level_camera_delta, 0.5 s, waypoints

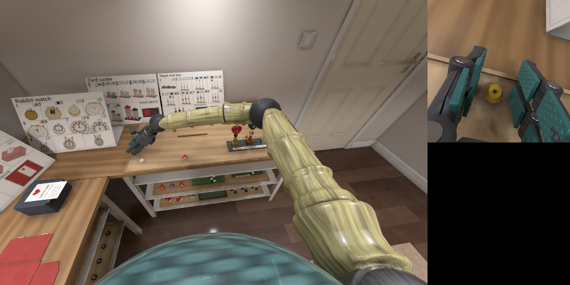R -433 611 568, -74 66 -9, -13 0 99, 38. Base. Head -7 45. Camera 651, 0 71 71, 100 0 0

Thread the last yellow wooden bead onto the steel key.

R501500500500500500479 B500500500
